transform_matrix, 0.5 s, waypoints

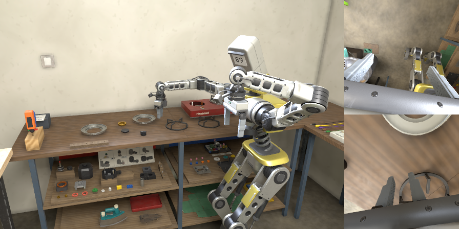R 424 -524 82, 3 -2 -100, -57 -82 0, 28. L 321 346 345, 0 0 -100, 0 -100 0, 110. Base. Camera 821 1283 789, -24 -90 -35, -97 26 1
right matrix: 0.821 -0.570 0.027 0.424 -0.570 -0.822 -0.016 -0.524 0.031 -0.002 -1.000 0.082; gripper: 0.028
left matrix: 1.000 0.001 0.000 0.321 0.001 -1.000 0.001 0.346 0.000 -0.001 -1.000 0.345; gripper: 0.110
base: 0.000 0.000 0.000

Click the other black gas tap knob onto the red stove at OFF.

right matrix: 0.950 -0.313 -0.001 0.561 -0.313 -0.950 0.003 -0.417 -0.002 -0.003 -1.000 0.054
left matrix: 1.000 0.001 0.000 0.321 0.001 -1.000 0.000 0.346 0.000 0.000 -1.000 0.344
